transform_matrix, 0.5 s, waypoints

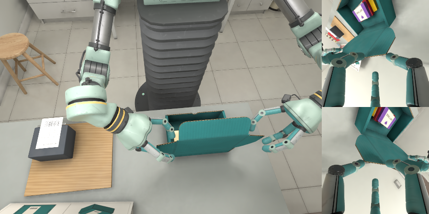R 583 -110 211, 27 68 -68, -3 71 71, 58, tips 0 -37 146, 32 18 147, -32 18 147. L 584 169 212, 28 -68 -68, 3 71 -70, 58, tips 0 37 146, 32 -19 147, -32 -19 147. Base. Camera 708 -139 697, -46 5 -89, 10 100 1
right matrix: -0.961 -0.031 0.274 0.583 0.172 0.708 0.685 -0.110 -0.215 0.705 -0.676 0.211; gripper: 0.058; thumb: 0.000 -0.037 0.146; index: 0.032 0.018 0.147; middle: -0.032 0.018 0.147
left matrix: -0.961 0.034 0.275 0.584 -0.171 0.709 -0.684 0.169 -0.218 -0.704 -0.675 0.212; gripper: 0.058; thumb: 0.000 0.037 0.146; index: 0.032 -0.019 0.147; middle: -0.032 -0.019 0.147
base: 0.000 0.000 0.000

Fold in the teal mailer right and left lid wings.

right matrix: -0.918 0.267 0.292 0.583 0.395 0.672 0.626 -0.093 -0.029 0.690 -0.723 0.207; index: 0.032 0.019 0.146; middle: -0.032 0.019 0.146
left matrix: -0.919 -0.265 0.292 0.585 -0.393 0.675 -0.624 0.153 -0.032 -0.688 -0.725 0.210
base: 0.000 -0.001 0.000
